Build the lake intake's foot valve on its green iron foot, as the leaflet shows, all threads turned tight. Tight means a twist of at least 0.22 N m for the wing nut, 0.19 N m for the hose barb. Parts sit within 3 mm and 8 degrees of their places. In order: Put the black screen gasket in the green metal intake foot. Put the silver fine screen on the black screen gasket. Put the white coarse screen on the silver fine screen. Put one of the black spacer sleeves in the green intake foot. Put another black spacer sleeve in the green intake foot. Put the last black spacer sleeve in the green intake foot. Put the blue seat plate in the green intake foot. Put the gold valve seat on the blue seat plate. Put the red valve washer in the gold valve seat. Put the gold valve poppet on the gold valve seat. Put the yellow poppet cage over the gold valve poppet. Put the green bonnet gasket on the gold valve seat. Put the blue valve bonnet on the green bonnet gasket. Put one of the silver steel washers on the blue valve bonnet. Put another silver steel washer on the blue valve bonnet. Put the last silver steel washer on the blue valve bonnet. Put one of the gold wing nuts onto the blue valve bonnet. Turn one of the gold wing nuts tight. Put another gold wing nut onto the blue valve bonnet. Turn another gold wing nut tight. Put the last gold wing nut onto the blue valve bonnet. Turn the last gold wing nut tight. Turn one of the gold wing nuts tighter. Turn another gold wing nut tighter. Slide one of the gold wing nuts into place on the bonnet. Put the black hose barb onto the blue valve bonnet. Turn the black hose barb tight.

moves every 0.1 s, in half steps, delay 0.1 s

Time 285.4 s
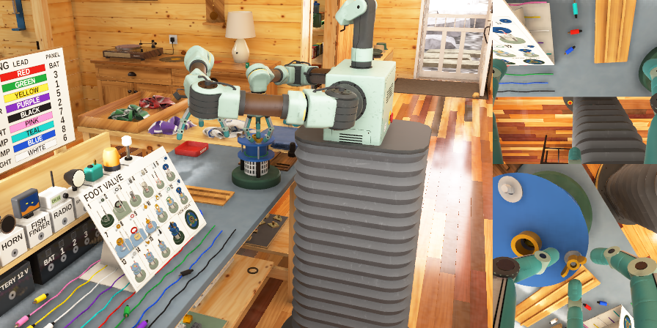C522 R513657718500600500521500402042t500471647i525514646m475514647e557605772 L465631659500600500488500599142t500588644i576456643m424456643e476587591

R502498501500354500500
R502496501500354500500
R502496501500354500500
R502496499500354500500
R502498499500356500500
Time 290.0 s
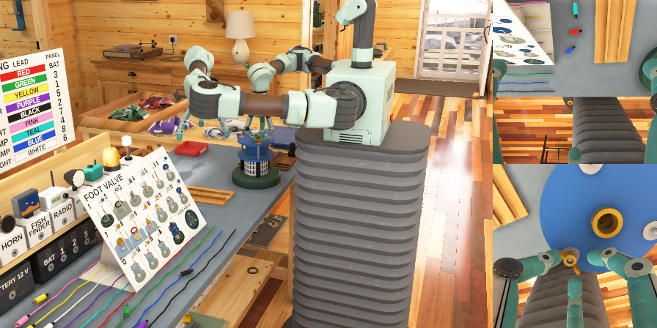C522 R515657718500600500597500522035t500474647i522513646m478513647e558592774 L465631659500600500488500599142t500588644i576456643m424456643e476587591

R500500492500644500500
R500500492500644500500
R500498494500642500500
R498498493500642500500
R497498495500644500500
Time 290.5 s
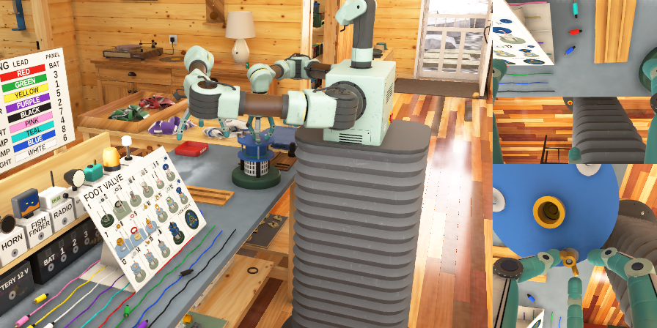C522 R515657717500600500568500426035t500474647i522513646m478513647e557600773 L465631659500600500488500599142t500588644i576456643m424456643e476587591

R497498495500644500500
R497498497500644500500e491548487
R497498497500642500500
R496498499500642500500
R496498501500644500500
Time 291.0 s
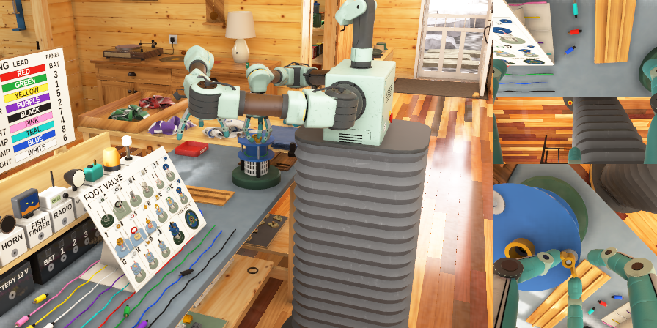C522 R513657716500600500469500405035t500474647i522513646m478513647e556609771 L465631659500600500488500599142t500588644i576456643m424456643e476587591

R495498503500644500500
R495498503500636500500
R498498501500596500500t500501499
hold
hold
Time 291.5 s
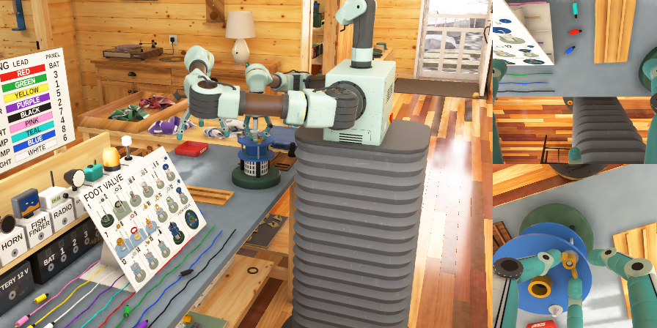C522 R512657717500600500406500467035t500474646i522513646m478513647e555617769 L465631659500600500488500599142t500588644i576456643m424456643e476587591

R501498496500504500500
hold
hold
Rt500501500
Rt500499500i501501500m499501500
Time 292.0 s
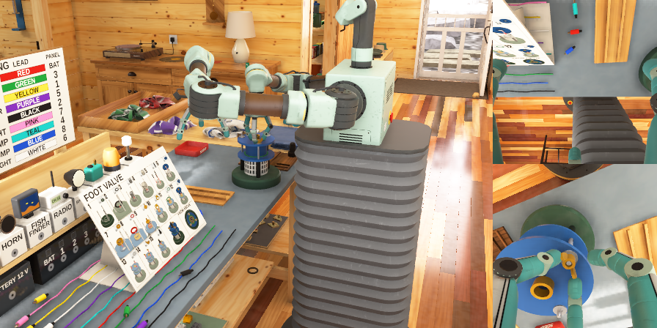C522 R512657717500600500405500470035t500474646i522513646m478513647e555618768 L465631659500600500488500599142t500588644i576456643m424456643e476587591

R503496497502482501500t500496500i503502500m497502500
R504496495502456501500
R506496495500420500500t500496500
R509496498500390500500t500499500
R512498501500368500500
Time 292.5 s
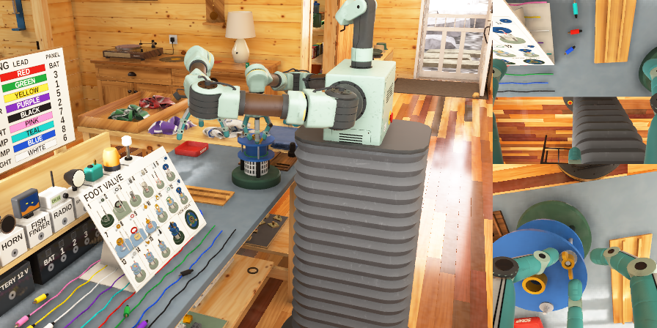C522 R512657716500600500418500443042t500470646i525514646m475515647e555616769 L465631659500600500488500599142t500588644i576456643m424456643e476587591

R511498505500360500500t500501500
R508498507500356500500
R504498507500356500500
R501498504500354500500
R501498502500354500500
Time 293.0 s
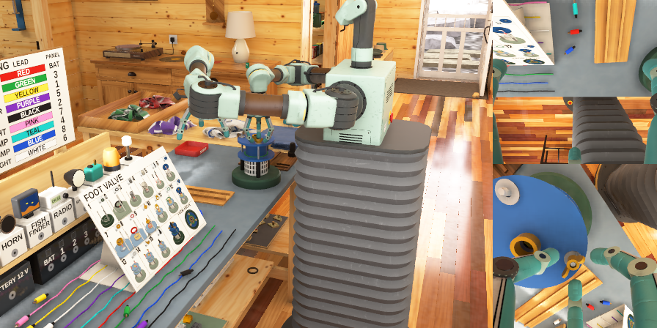C522 R513657718500600500507500400042t500471646i525515646m475515647e557607772 L465631659500600500488500599142t500588644i576456643m424456643e476587591

R502496501500354500500
R502496499500354500500
R502496499500354500500
R502498499500354500500
R502498499500354500500
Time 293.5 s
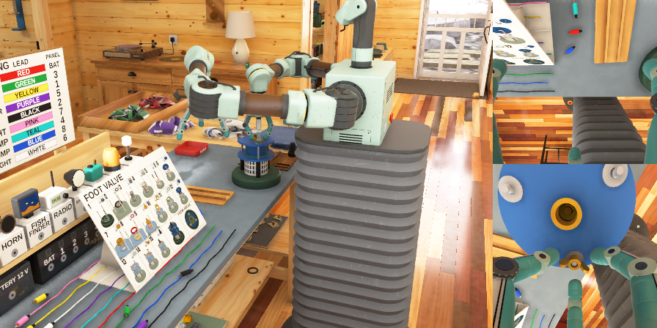C522 R513657718500600500591500459042t500471646i525515646m475515647e557598773 L465631659500600500488500599142t500588644i576456643m424456643e476587591

R502498499500354500500
R501496498500354500500
R501496498500354500500
R501498498500354500500
R502498499500354500500
